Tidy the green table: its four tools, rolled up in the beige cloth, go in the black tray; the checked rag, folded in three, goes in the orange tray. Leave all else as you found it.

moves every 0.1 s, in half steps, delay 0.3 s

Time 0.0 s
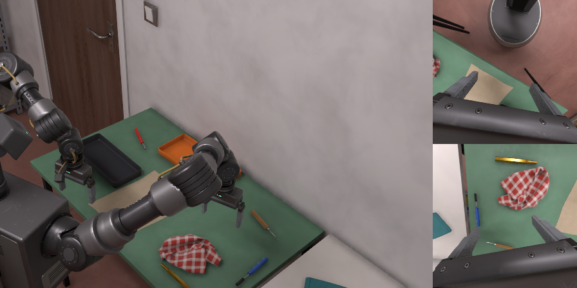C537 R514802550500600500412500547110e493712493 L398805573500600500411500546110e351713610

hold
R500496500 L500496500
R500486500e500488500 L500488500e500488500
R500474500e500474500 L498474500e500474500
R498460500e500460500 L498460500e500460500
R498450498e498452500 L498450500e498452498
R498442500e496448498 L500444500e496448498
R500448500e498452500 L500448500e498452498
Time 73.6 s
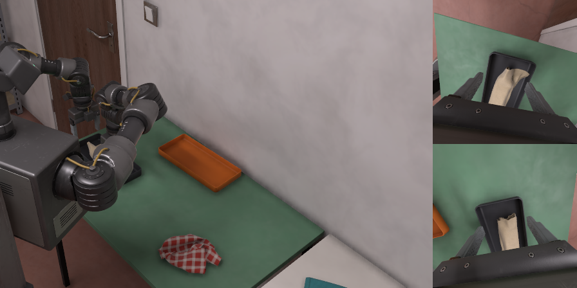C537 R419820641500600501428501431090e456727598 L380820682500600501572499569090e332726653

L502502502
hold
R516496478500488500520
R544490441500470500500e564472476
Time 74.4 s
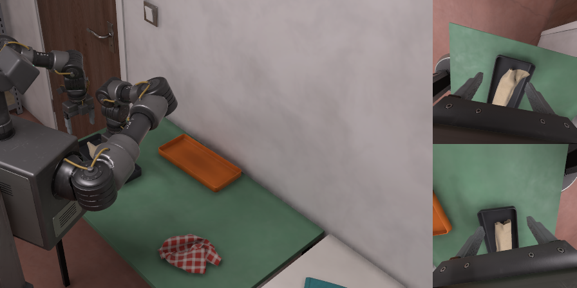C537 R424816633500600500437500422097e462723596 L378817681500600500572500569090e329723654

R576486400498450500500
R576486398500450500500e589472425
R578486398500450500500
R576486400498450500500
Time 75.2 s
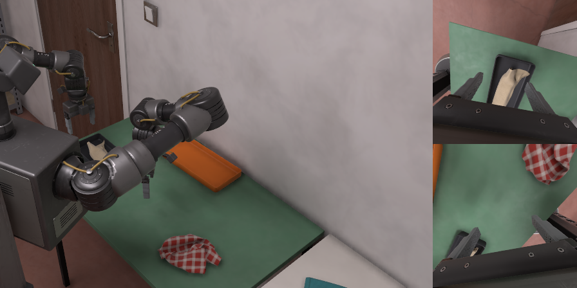C537 R455811593500600501501501400110e499712569 L379817681500600500572500569090e329723654

R575486402500452500500
R576484400500450498500
R576484400500450498500
R576486400498450500500
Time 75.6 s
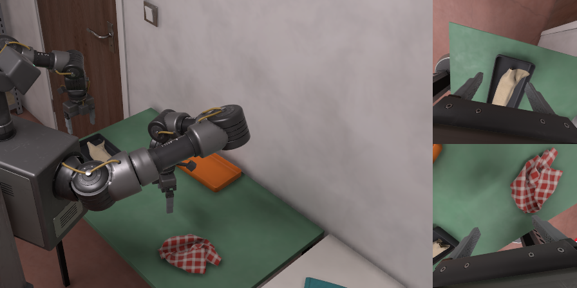C537 R472808571499600500539501408110e517711540 L379817681500600500572500569090e330723654

R560490420498462500500
R532496457498480500500
hold
hold
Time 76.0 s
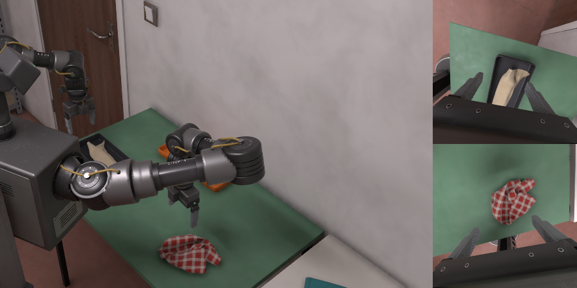C537 R485805553499600500564501423110e523714516 L379817681500600500572500569090e329723654

R498498504500500498500
hold
hold
hold
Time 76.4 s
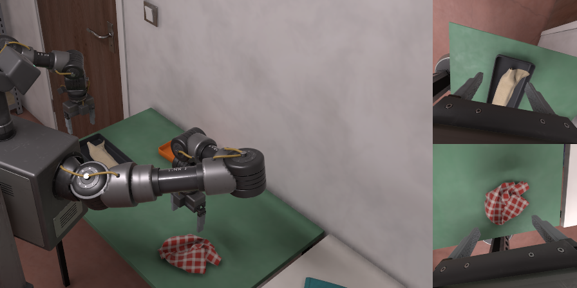C537 R487805551500600500568500427110e524717507 L379818682500600500572500569090e329723654

hold
R500500504
hold
hold
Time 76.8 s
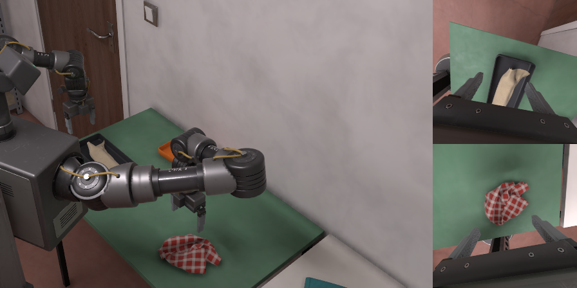C537 R487805550500600500568500427110e524717507 L379817681500600500572500569090e329723654

hold
R511532485500524500460
R521564470500550500460e505538467
R528584459500564500460
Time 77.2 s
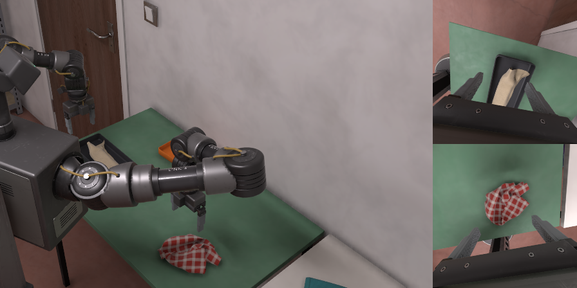C537 R488805551500600500568500427110e524717507 L379817681500600500572500569090e329723654

R532584459500566500500
R530582459500564500460e501560448
R528580461500564500460e497558446
R526580461500564500471e493552448
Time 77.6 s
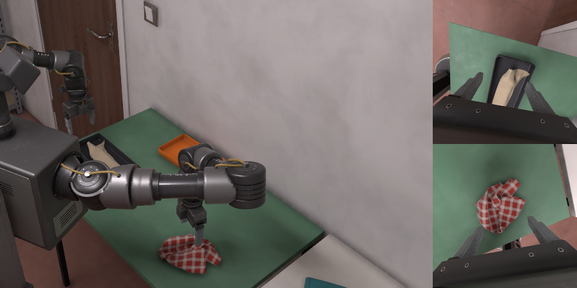C537 R492817545500600500541500409087e525723502 L379817681500600500572500569090e329723654

R527580465500562498500e494542462
R518574476502540498500
R509568487
R502552496500502500500
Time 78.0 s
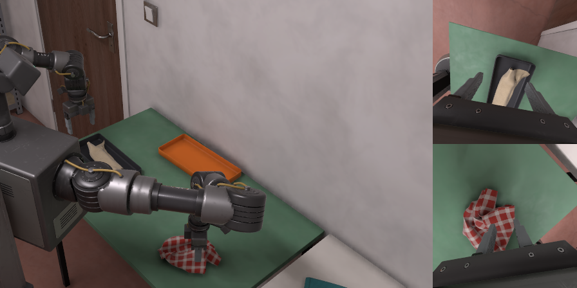C537 R498836537500600499492499400037e524736491 L379817681500600500572500569090e329724654

R500532500500500500491
R498514502
R500504504502500500490
R500504504
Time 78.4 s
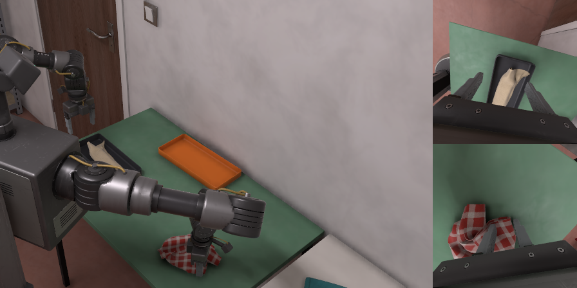C537 R499846535500600499485499401030e524739492 L379817681500600500572500569090e330723654

R500504504500500500491
R501504506
R501504506498500500495
R503504506498500502495
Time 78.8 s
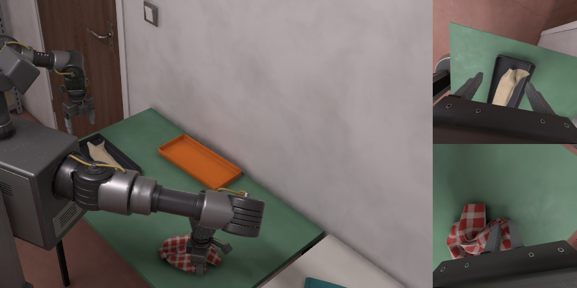C537 R499847535500600500484501401010e524740493 L379817681500600500572500569090e330723654

R500504504
R500504504
hold
hold
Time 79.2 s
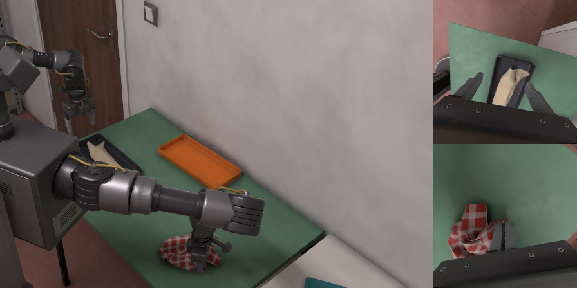C537 R499847536500600500484500401003e524740494 L379817681500600500572500569090e330723654

R500476502 L501488468487490475510
R496448504 L502474436475482450500e355510512
R480418518 L496460418465478435500
R461404534 L493454414463480433500
R447396552500498498500 L494452416459482436500
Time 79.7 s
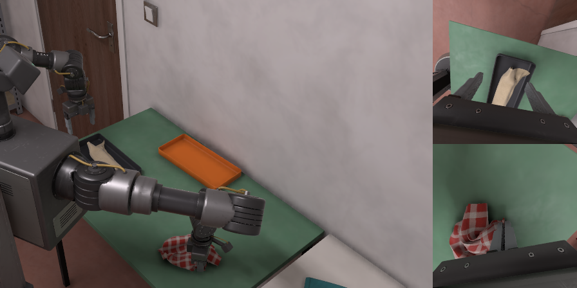C537 R500844537499600500484500401003e524739492 L379816677509599495569497572094e316724655

R438396564 L498454416457482436500
R433396571e504426618 L500452418453484436500
R432398569e492400623 L494450420456486440500
R441412556e479388609 L491456435461490450500
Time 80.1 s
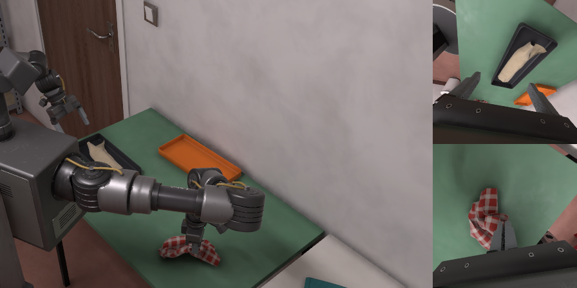C537 R493828542500600500484500401003e525735497 L378809663547586479557489582100e291731653

R452434543e465370590 L491466449470494461500
R465446536e443342578 L496470458475496466500
R469446533e427340570 L498474462477496470500
R458426544e425368554 L495482474484496479500
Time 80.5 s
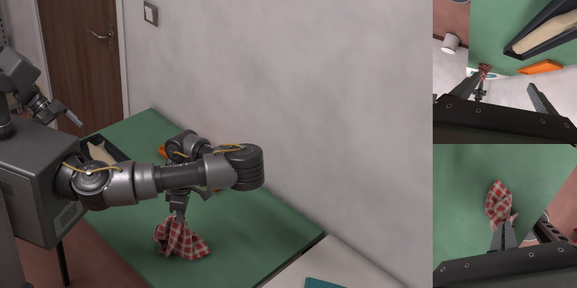C537 R480809556500600500485501401003e523718519 L377800648577553465545494589100e268744644

R439406558e444418540 L495492488
R430398569e461458536
R429398573e458462540
R429404575
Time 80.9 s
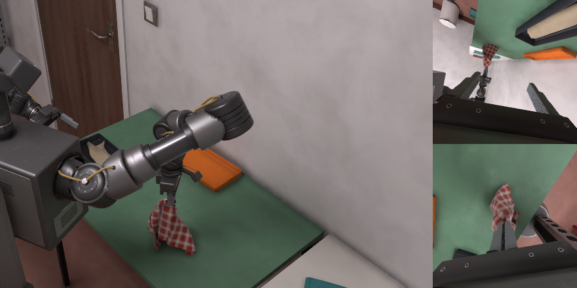C537 R472794565501600500485500401003e508686535 L377795640586532461541500591100e261751639

R425408578
R419410578
R419416578
R421422578e416452545
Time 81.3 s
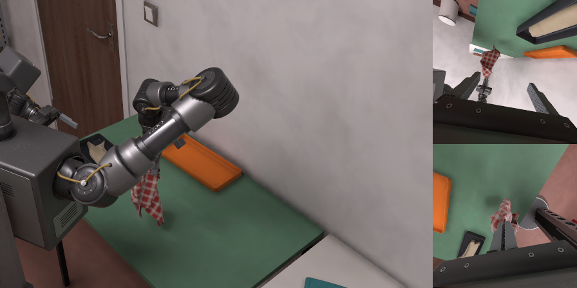C537 R458775579500600500485500401003e497676543 L377795640587531461541500591100e261751639

R422426580e412456543
R422428580e410462541
R420430580e408470541
R420428582e399472540
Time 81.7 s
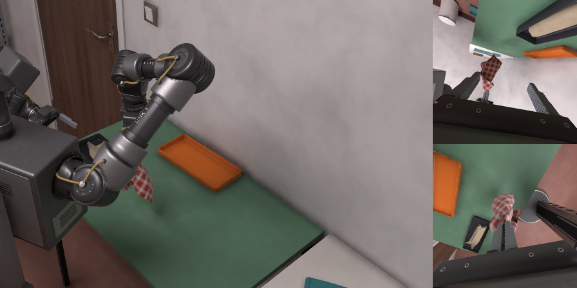C537 R442758595500600500485500401003e480666553 L377795640587531461541500591100e261751639

R420428582e391476537
R420428580e383480534
R423432576e380486530
R447454553
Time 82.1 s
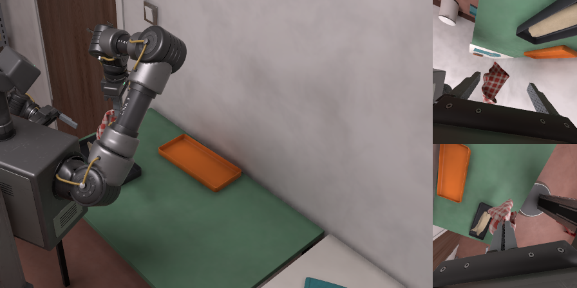C537 R428745609500600500485500401003e466661559 L377795640587531461541500591100e261751639

R478480522
hold
hold
hold
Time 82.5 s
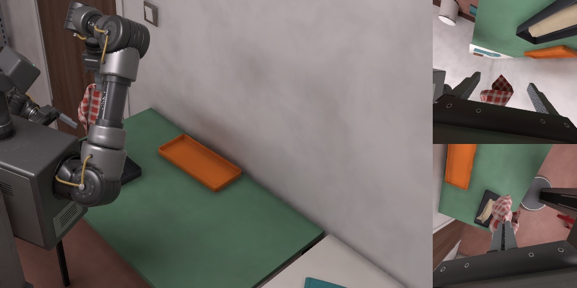C537 R412732624500600500485500401003e443658565 L376795641587531461541500591100e261751639

hold
R496500500
R496502500 L496500500
R498502498
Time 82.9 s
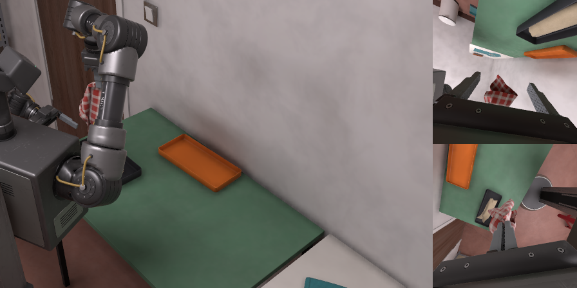C537 R413732624500600500485500401003e443658565 L377795640587531461541500591100e261751639

hold
hold
hold
hold
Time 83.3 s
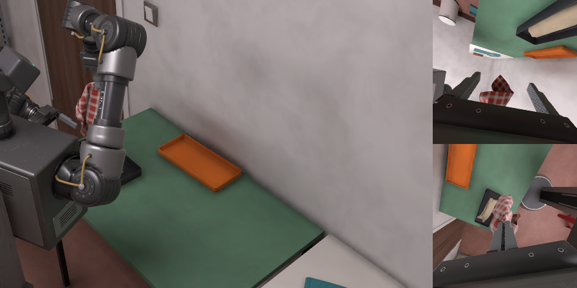C537 R413732624500600500485500401003e443658565 L376795641587531461541500591100e260751638

hold
hold
hold
hold
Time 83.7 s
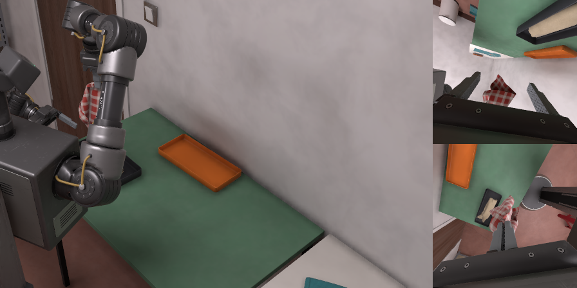C537 R412732624500600500485500401003e443658565 L376795641587531461541500591100e260751638

hold
hold
hold
hold
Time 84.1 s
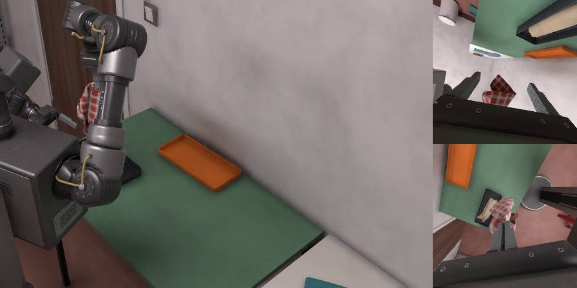C537 R412732624500600500485500401003e443658565 L376795640587531461541500591100e260751638

hold
hold
hold
hold
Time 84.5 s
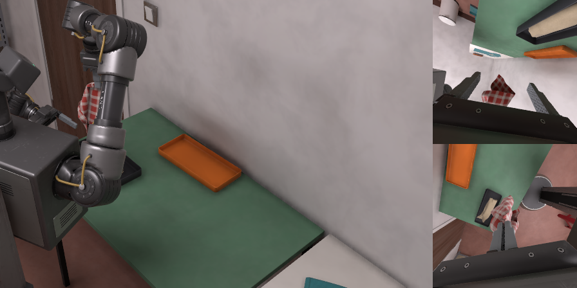C537 R413732624500600500485500401003e443658565 L376795640587531461541500591100e260751638

hold
hold
hold
hold
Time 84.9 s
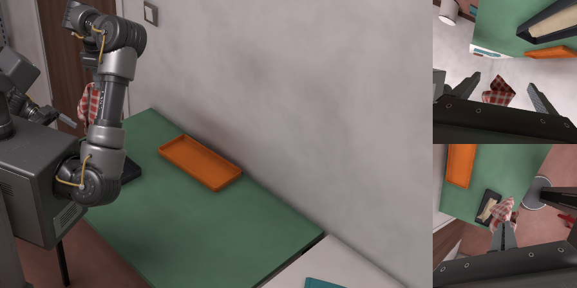C537 R412732624500600500485500401003e443658565 L376795640587531461541500591100e260751638

hold
hold
hold
hold
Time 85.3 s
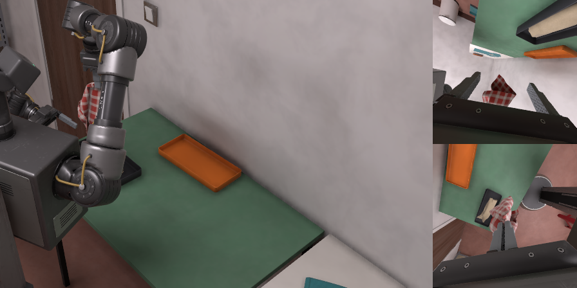C537 R412732624500600500485500401003e443658565 L376795640587531461541500591100e260751638

hold
hold
hold
hold
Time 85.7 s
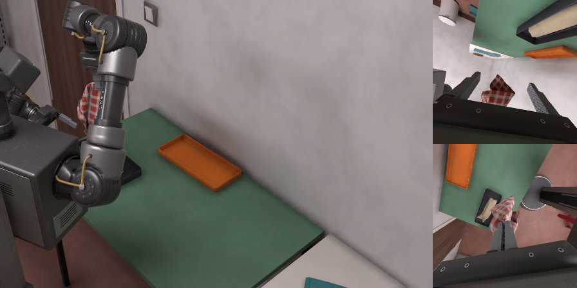C537 R412732624500600500485500401003e443658565 L376795640587531461541500591100e260751638

hold
hold
hold
hold
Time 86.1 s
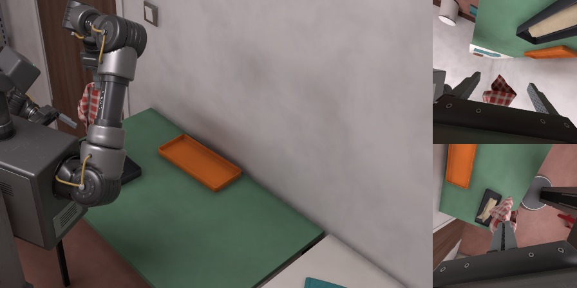C537 R412732624500600500485500401003e443658565 L376795640587531461541500591100e260751638

hold
hold
hold
hold
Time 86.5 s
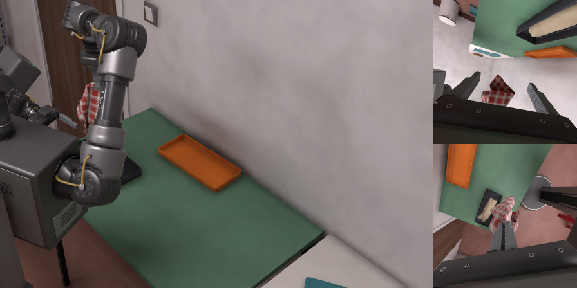C537 R412732624500600500485500401003e443658565 L376795640587531461541500591100e260751638

hold
hold
hold
R500498500500524500500
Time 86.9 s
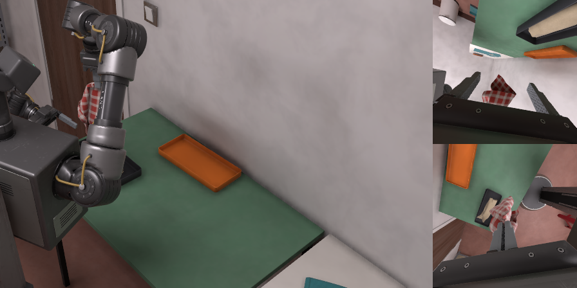C537 R412732624500600500485500401003e443658565 L376795640587531461541500591100e260751638

R500498500500548500500
R500500500500562500500
R500500500500562500500e507508507
R502500500500562500500e500500498
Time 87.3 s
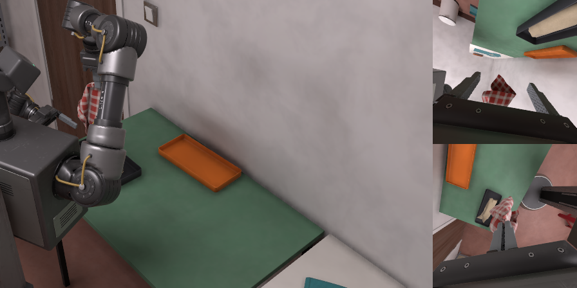C537 R412732624500600500475500403003e444659566 L376795640587531461541500591100e260751638

R502500498500562500500
R500500498500560500500e502502502
R500500500500562500500e500498500
R500500500500562500500
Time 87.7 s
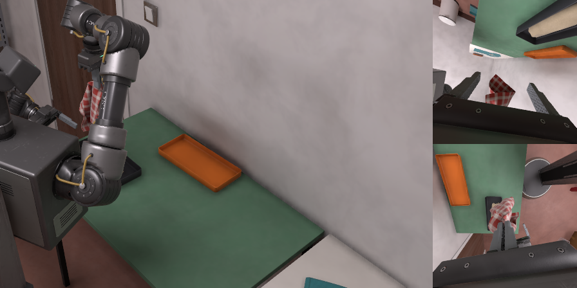C537 R413732624500600500441500419003e444660567 L376795641587531461541500591100e260751638

R500500498500562500500e500500500 L504496500500500498460
R500500500500562500500 L515468492497492494460
R502498500500562500500e500500498 L528436483497482490460
R500498498500562500500e500498498 L536416478497476486460
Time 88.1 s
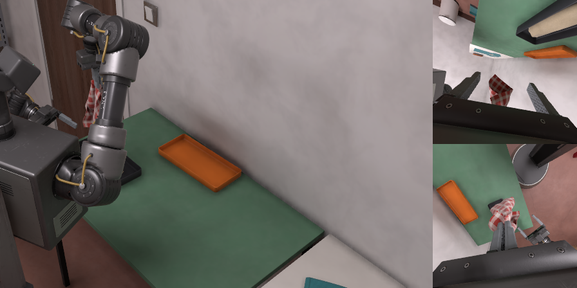C537 R412732624500600500411500455003e445660567 L376795641587531461541500591100e261751638

R500498498500558500500 L538412478494476484472
R500500498500538500500 L538412478494476482500
R500502500500516500500 L534418481494478482500
L521448490497486488500
